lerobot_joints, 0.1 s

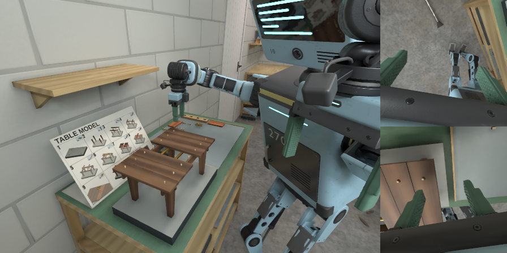R joints 117 67 -81 113 -79 105 88, 413 -349 267, -1 0 -100, -65 -76 0, 62. L joints 150 55 -95 98 120 -115 49, 399 317 441, 0 0 -100, 0 -100 0, 110. Torso joints 471. Base. Camera 663 471 621, -32 -85 -43, -94 34 1
{"right_j1.pos": 117.3, "right_j2.pos": 66.7, "right_j3.pos": -80.8, "right_j4.pos": 112.7, "right_j5.pos": -79.1, "right_j6.pos": 105.2, "right_j7.pos": 88.4, "right_grip.pos": 56, "left_j1.pos": 150.2, "left_j2.pos": 54.7, "left_j3.pos": -95.1, "left_j4.pos": 97.8, "left_j5.pos": 120.0, "left_j6.pos": -114.9, "left_j7.pos": 49.0, "left_grip.pos": 100, "t1.pos": 470.8, "forward.pos": 0.0, "left.pos": 0.0, "turn_left.pos": 0.0}

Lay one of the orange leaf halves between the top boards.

{"right_j1.pos": 117.3, "right_j2.pos": 66.4, "right_j3.pos": -80.9, "right_j4.pos": 112.6, "right_j5.pos": -79.1, "right_j6.pos": 105.2, "right_j7.pos": 88.6, "right_grip.pos": 56, "left_j1.pos": 150.1, "left_j2.pos": 54.8, "left_j3.pos": -95.2, "left_j4.pos": 97.6, "left_j5.pos": 119.8, "left_j6.pos": -115.0, "left_j7.pos": 48.6, "left_grip.pos": 100, "t1.pos": 470.7, "forward.pos": -9.8, "left.pos": -20.1, "turn_left.pos": 2.4}
